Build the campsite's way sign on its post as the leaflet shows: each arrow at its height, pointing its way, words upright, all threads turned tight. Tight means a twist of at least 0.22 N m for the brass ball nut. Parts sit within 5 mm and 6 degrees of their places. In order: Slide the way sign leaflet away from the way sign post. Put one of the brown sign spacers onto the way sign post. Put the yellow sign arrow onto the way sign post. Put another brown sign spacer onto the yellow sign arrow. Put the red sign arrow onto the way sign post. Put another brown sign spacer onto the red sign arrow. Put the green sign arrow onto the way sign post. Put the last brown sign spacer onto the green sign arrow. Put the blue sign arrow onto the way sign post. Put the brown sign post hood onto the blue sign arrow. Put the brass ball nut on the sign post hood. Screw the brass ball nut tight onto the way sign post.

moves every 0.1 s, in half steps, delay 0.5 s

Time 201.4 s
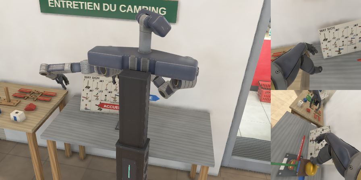C529 R476718655500600500410500544065t513511624i523591626m507591625r490541567l479539560e555698600 L374732668543590502504500400056t515488625i524418625m506417625r490460566l479460559e425676631

R524500495t503483498
R521502491t507487498
R515502489t510492499
R513500489t511498500
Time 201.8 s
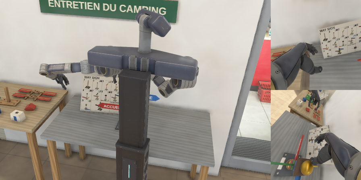C529 R477718658500600500410500544067t510509624i523591626m507591625r490541567l479539560e555697601 L374732668543590502504500400056t515488625i524418625m506417625r490460566l479460559e425676632

R512502486t511500500
R510502484t510501501
R506502483t510501501
R504502482t509502501
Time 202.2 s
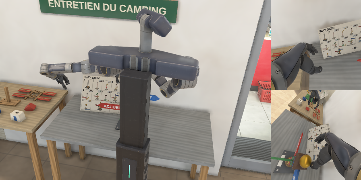C529 R482718659500600500410500544081t507495621i523591626m507591625r490541567l479539560e557697601 L374732668542591502504500400056t515488625i524418625m506417625r490460566l479460559e425676632

R503502480t509502501
R501502480t508503501
R496502481t507504501
R494502482
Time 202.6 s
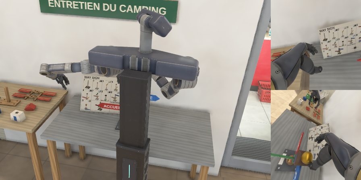C529 R484718658500600500410500544082t512493621i523591626m507591625r490541567l479539560e559699600 L374732668542591502504500400056t515488625i524418625m506417625r490460566l479460559e424676631

R492502484t505505500
R491502486t503505500
R489502487t501506500
R488502489t499506501
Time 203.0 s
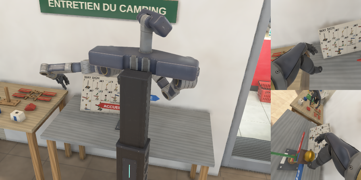C529 R485718655501600500410500544083t516493622i523591626m507591625r490541567l479539560e560700599 L374732668542591502504500400056t515488625i524418625m506417625r490460566l479460559e424676631

R485502492t498507501
R485502494t496507501
R486502499t495507500
R487502501t493507500
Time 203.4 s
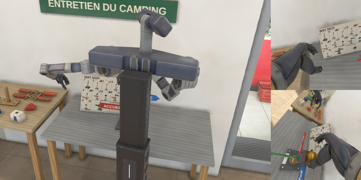C529 R484718652501600500410501544081t520494622i523591626m507591625r490541567l479539560e560701598 L374732668542591502504500400056t515488625i524418625m506417625r490460566l479460559e424676631

R488502505t492507500
R489502510t490507500
R493500513t489506500
R497500514t488505500
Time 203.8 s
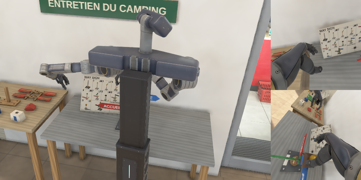C529 R481718651501600499410501544079t521497623i523591626m507591625r490541567l479539560e558701598 L374731668542591502504500400056t515488625i524418625m506417625r490460566l479460559e424676631

R500500516t487504500
R504500519
R508498518t486500499
R511500515t489495499
